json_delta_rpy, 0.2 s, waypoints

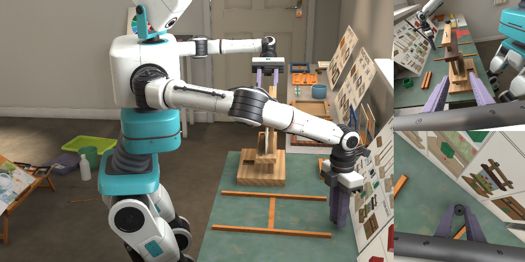R 557 -401 29, 0 0 -100, 25 -97 0, 25. L 496 196 237, -24 -83 -50, -96 27 0, 50. Base. Camera 62 -1485 796, 8 92 -38, 99 -11 -4

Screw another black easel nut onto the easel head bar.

{"right": {"position": {"x": 0.0, "y": 0.0, "z": 28.0}, "rotation": {"roll": 0.0, "pitch": 0.2, "yaw": 0.0}, "grip": 0.00}, "left": {"position": {"x": 0.1, "y": 0.2, "z": -0.6}, "rotation": {"roll": 0.0, "pitch": 0.0, "yaw": 0.1}}}
